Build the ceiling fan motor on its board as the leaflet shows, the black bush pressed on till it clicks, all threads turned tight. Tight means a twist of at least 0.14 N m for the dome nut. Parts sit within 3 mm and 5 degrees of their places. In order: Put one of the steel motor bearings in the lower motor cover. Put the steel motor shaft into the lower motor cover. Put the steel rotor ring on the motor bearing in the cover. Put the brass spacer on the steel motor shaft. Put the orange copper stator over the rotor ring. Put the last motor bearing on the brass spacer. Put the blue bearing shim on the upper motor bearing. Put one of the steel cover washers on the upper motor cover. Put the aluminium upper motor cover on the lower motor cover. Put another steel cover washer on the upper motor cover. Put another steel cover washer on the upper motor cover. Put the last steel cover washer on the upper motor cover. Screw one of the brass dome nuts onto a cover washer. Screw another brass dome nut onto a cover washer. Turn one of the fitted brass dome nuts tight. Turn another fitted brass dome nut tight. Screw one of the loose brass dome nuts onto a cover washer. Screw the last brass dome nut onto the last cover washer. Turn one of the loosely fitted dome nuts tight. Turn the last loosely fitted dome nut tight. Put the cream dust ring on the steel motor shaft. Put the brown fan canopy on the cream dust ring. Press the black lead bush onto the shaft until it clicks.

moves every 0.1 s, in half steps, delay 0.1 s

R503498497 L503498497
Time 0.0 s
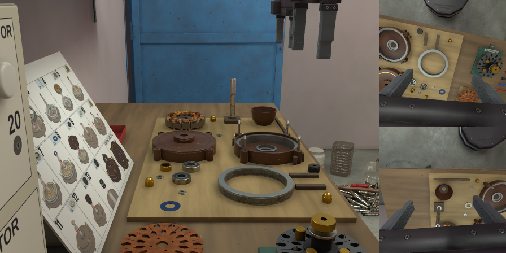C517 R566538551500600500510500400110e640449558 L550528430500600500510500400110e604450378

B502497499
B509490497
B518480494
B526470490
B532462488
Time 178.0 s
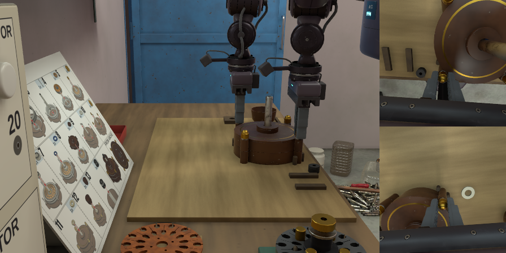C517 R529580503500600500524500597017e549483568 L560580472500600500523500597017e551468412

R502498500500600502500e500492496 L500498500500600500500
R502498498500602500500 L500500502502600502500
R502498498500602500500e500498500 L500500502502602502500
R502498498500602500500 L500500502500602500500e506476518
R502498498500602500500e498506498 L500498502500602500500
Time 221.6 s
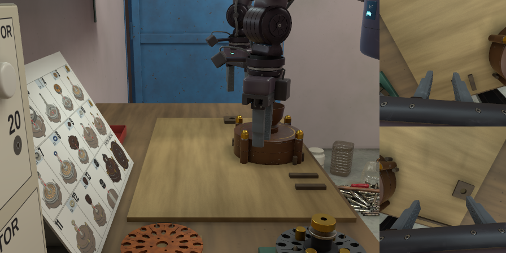C517 R533571540500600500458500591085e571479599 L532571435500600500543500590036e570473378

hold
hold
hold
hold
L502498500
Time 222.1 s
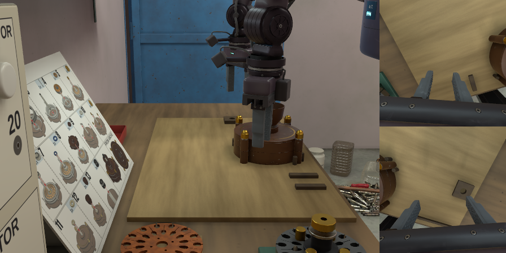C517 R533571540500600500458500591085e571479599 L532571435500600500543500590036e570473378

hold
hold
hold
hold
hold
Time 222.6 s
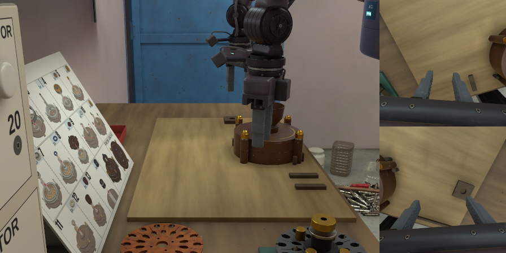C517 R533571540500600500458500591085e571479599 L532571435500600500543500590036e570473378

done
